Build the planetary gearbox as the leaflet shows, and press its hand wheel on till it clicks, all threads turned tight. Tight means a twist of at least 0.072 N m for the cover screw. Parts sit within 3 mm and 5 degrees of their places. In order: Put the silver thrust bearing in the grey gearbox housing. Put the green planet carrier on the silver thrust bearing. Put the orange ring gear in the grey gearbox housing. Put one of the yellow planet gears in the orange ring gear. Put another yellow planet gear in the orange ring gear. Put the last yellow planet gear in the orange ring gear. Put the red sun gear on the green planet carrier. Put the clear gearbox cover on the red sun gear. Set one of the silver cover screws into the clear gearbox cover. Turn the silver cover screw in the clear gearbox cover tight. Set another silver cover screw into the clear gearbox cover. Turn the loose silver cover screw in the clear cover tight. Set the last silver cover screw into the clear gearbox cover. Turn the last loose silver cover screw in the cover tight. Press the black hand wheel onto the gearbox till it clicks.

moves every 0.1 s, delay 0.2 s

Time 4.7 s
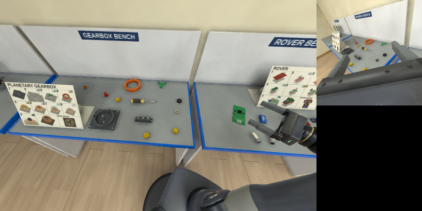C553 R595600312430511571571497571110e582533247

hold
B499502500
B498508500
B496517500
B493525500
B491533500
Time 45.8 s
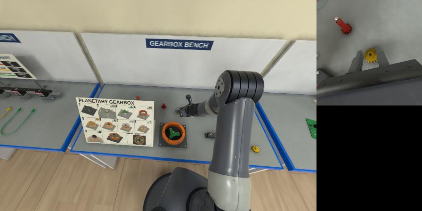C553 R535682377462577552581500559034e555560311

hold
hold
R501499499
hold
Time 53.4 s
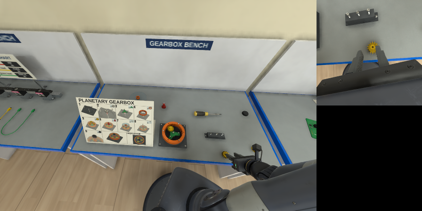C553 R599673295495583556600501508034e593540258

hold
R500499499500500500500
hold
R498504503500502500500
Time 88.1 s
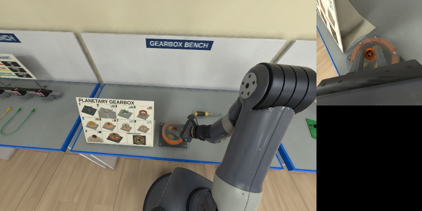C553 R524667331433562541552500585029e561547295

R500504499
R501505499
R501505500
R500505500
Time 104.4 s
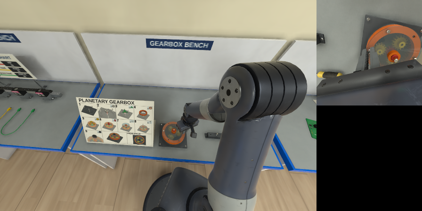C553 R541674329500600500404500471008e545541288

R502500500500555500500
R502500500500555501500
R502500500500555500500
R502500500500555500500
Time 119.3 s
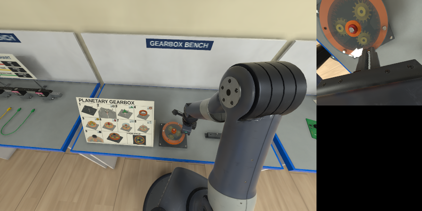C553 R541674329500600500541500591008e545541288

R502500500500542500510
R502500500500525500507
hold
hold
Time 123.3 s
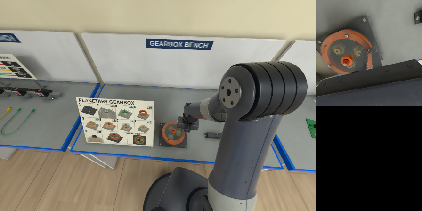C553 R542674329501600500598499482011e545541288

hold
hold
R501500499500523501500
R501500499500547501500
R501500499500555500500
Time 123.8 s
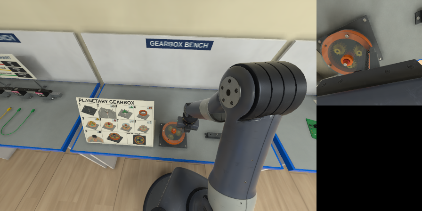C553 R541674329500600500597500478007e545541288

R501500499500556500500
R501500499500555500500
R501500499500555501500
R501500499500556501500
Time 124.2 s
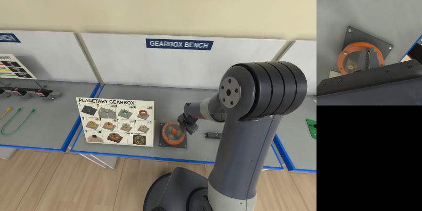C553 R541674329500600500550500413007e545541288

R501500500500555500500
R501500500500555500500
R501500500501555500500
R501500500501556500500
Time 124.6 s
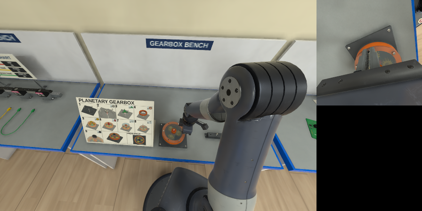C553 R541674329500600499470499405007e545541288

R501500500501556501500
R501500500501556501500
R501500500500555500500
R501500501500556500500
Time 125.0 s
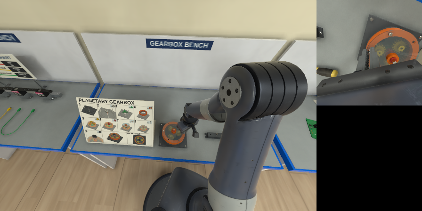C553 R541674329500600500409500459007e545541288

R501500501500555501500
R502500501501556501500
R502500501501556500500
R502500500501555500500
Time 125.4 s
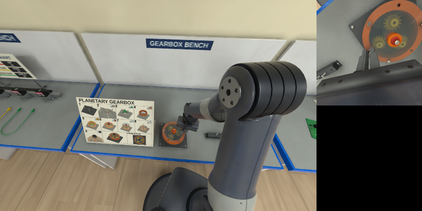C553 R541674329500600499409500541007e545541288

R502500500500556500500
R502500500500556500500
R502500500500555500500
R502500500501555500500
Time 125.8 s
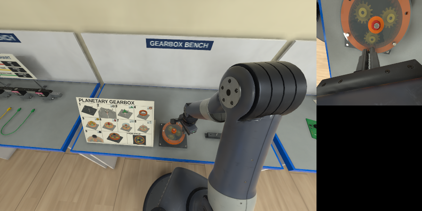C553 R541674329500600499470501595007e545541288

R502500500501555500500
R502500500500556500500
R502500499500555500500
R502500499500549500500
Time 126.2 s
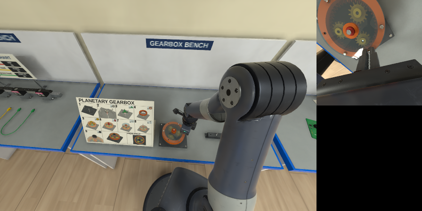C553 R541674329500600500550500587007e545541288

R502500499500540500510
R502500499500523500507
R502500499500508499500
hold
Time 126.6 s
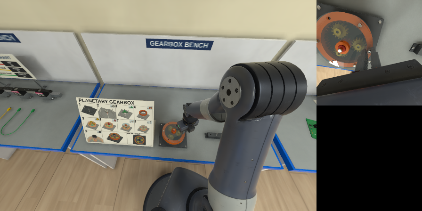C553 R542674329500600500593500537016e545541288

R500500500500496500500
R500500500500476500500
R500499499500456500500
R501499499500447500500
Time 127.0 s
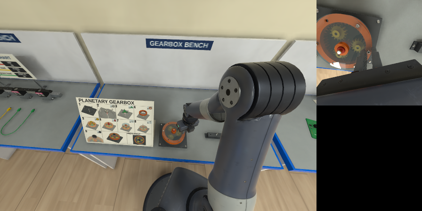C553 R542675329500600500591500541015e545541289

R501499499500444500500
R501500499500445500500
R500500499501445500500
R500499499501444500500
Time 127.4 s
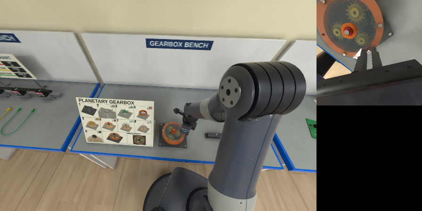C553 R542674329500600500535500594015e545541288

R501499499500444499500
R501500499500445499500
R500500500500444500500
R500499499500445500500
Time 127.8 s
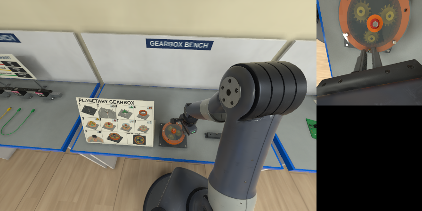C553 R542674329500600500454500589015e545541288

R501499499500444499500
R501499499500444499500
R500500499500444500500
R500500499500444500500
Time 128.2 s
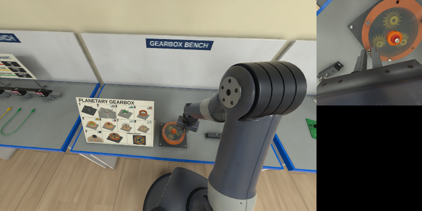C553 R542674329500600500403500525015e545541288

R501499499500445499500
R501499500500444499500
R501499500500444500500
R501500499500445500500
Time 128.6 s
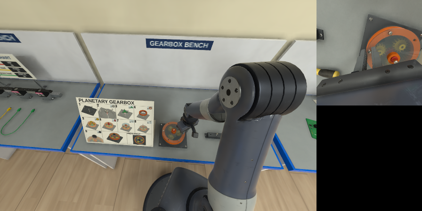C553 R542674329500600500417500444015e545541288

R500500499500445499500
R500500499500445499500
R500499499500445500500
R501499499500444500500
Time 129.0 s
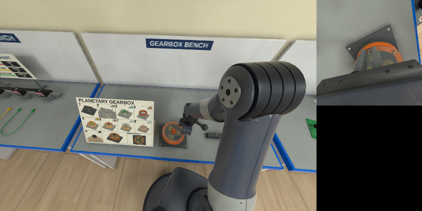C553 R541674329500600500486500401015e545541288

R501499499501444500500
R501500499501445500500
R501500499500445499500
R500499500500450499500
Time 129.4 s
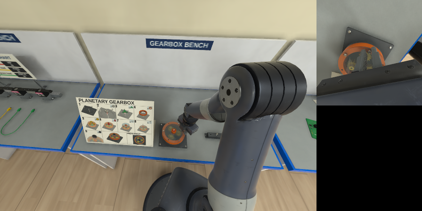C553 R542674329500600500564500423015e545541288

R500499500500458500500
R501499499500476500500
hold
R500500499500499500500
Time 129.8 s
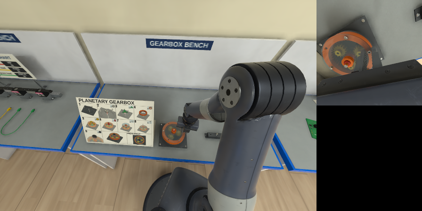C553 R542674329500600500598500480015e545541288

R500500499500500500485
hold
hold
hold
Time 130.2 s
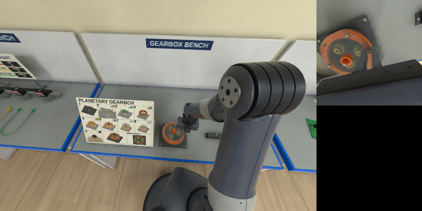C553 R541674329500600500599500483010e545541289

R501499499500504500500
R501499499500522500500
R501499499500541501500
R501499499500549501500
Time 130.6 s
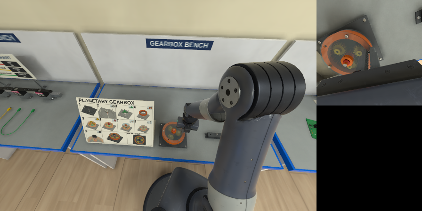C553 R541674329500600500597500476008e545541288

R501499499500552500500
R501499499500552500500
R501499499500552500500
R501499499500553500500
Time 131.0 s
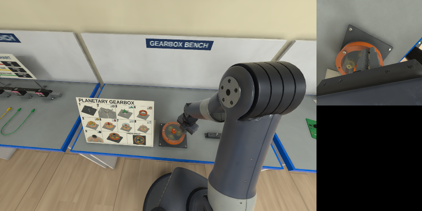C553 R541674329500600500556500417008e545541288

R501499500500550500500
R501499500500539500500
R501499500501526501500
R501499500501513500500
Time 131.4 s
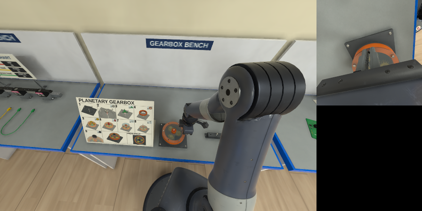C553 R541674329500600499485500401008e545541289

R501499500500505500500
hold
hold
R501499500500505500500
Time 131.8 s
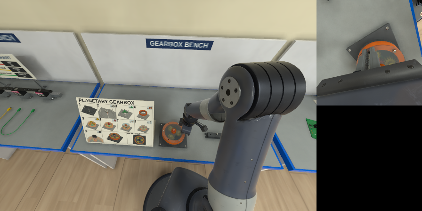C553 R541675329500600500467500406008e545541288

R501499500500512500500
R501499500501520500500
R501499500501526500500
R501499500500529500500
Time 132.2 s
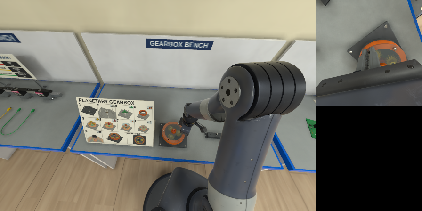C553 R541675329500600500456500410008e545541289

R501499500500529500500
R501499500500530500500
R501499500501529501500
R501499500501530501500
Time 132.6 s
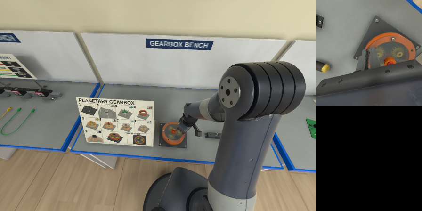C553 R541675329501600499422500437008e545541289

R501499500500530500500
R501499501500530500500
R501499501500528500500
R501500499500499500500
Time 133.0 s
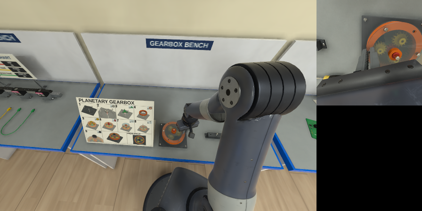C553 R541675329500600499403500478008e545541288

hold
hold
hold
hold
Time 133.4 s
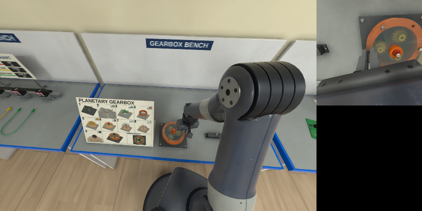C553 R541675329500600499402500483008e545541289

R501500499500517500500
R501500499500534500500
R501500499500541500500
R501499500500542500500
R501499500500542500500
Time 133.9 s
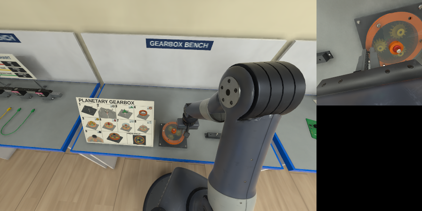C553 R541675329500600499400500507008e545541289

R501499499500541500500
R501499499501534500500
R501499499501526500500
R501500499500514500500
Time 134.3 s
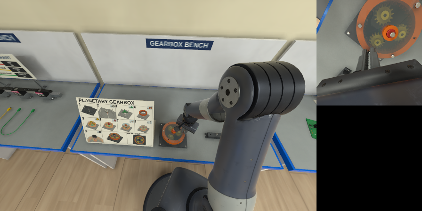C553 R541675329500600499423501564008e545541289

hold
R501500499500501500500
hold
R501500499500500500510
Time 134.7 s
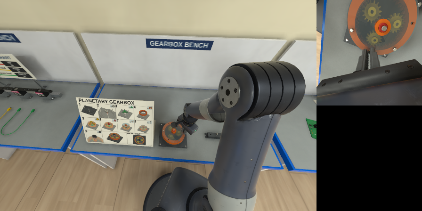C553 R541675329500600500441500580008e545541289

R501500499500500500507
hold
hold
hold
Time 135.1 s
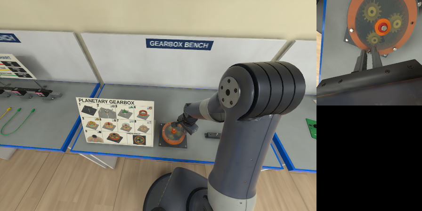C553 R541675329500600500441500581015e545541289

hold
R501499499500477500500
R501498499500453500500
R501498499500445500500
R501498499500444500500
R500498499500445500500
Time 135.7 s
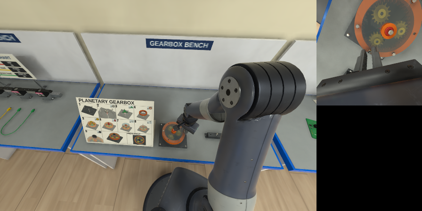C553 R541674329500600499418500557015e545541288

R500498500500445500500
R500498500501444500500
R501498499501446500500
R501498499500455499500
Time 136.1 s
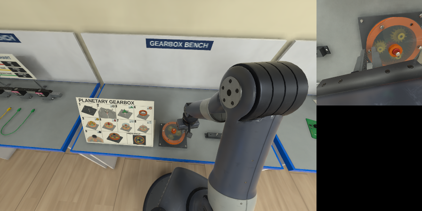C553 R541674329500600499403500476015e545541288

R502498499500467499509
R506493499500481500500
R514487499500491500500
R530486499500493500500
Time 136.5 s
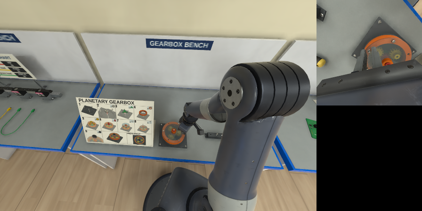C553 R541673329500600499438500421017e545541287

R545489500500491500500
R553494499500489500500
R554498499500488500500
R555501500501488499500
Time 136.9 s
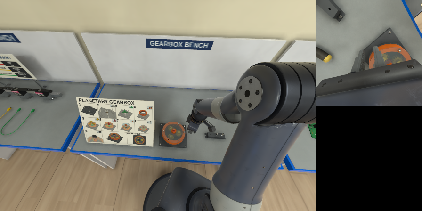C553 R554668329500600499451499413024e552538283

R556503500501487499500
R554506499500487499500
R548509499500488499500
R536508499500490499500
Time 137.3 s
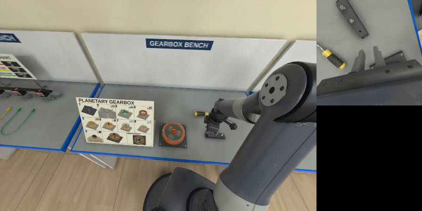C553 R577668328499600500468500405024e563539283

R524505499500493499500
R512503500
R505501500
hold
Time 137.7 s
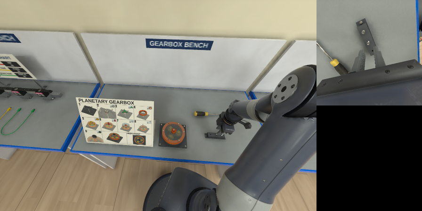C553 R593671328499600500482500402024e572543285

hold
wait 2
R499499499
hold
hold
